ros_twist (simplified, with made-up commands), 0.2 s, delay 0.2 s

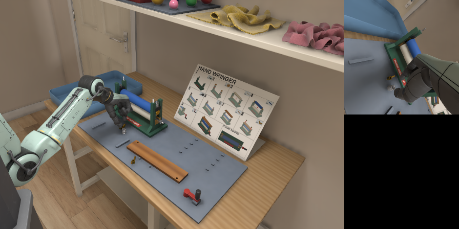R 427 -391 76, -16 -24 -96, 82 -57 0, 16, tips 19 32 149, 21 81 150, 8 53 89, -14 48 80. Base. Camera -455 -267 713, 77 -32 -56, -34 -94 6

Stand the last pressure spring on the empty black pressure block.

twist: {linear: {x: -0.005, y: -0.010, z: -0.063}, angular: {x: 0.00, y: 0.00, z: 0.00}}
gripper: {position: 0.016}
thumb: {thumb_x: 0.000, thumb_y: 0.000, thumb_z: 0.000}
index: {index_x: 0.000, index_y: 0.000, index_z: 0.000}
middle: {middle_x: 0.000, middle_y: 0.000, middle_z: 0.000}
ring: {ring_x: 0.000, ring_y: 0.000, ring_z: 0.000}
cmd_vel: {linear: {x: 0.000, y: 0.000}, angular: {z: 0.00}}
